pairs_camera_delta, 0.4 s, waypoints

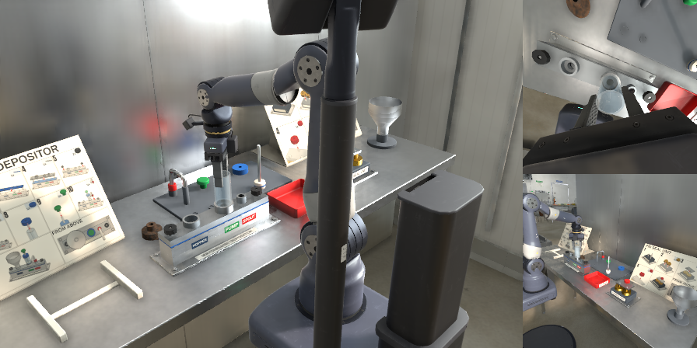R -102 10 1257, 3 89 45, 16 -45 88, 44. Base. Camera 1647, -2 -89 -45

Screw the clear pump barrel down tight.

position x=+0 y=+0 z=+0 rotation rx=+0.3 ry=+0.6 rz=+0.5 grip=+14 | base forward=+0 left=+0 turn_left=+0.0
